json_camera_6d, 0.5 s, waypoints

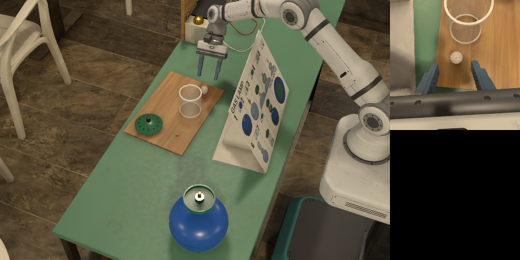R 48 -207 1895, -18 94 29, -95 -24 19, 54. Base. Camera 1414, 1 -64 -76
{"arm": {"position": [0.048, -0.207, 1.895], "rotation": [-0.248, 0.244, -0.937, -0.952, -0.240, 0.190], "gripper": 0.054}, "base": [0.000, 0.000, 0.000]}

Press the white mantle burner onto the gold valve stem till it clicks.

{"arm": {"position": [0.035, -0.156, 1.912], "rotation": [-0.249, 0.244, -0.937, -0.952, -0.240, 0.190], "gripper": 0.054}, "base": [0.000, 0.000, 0.000]}
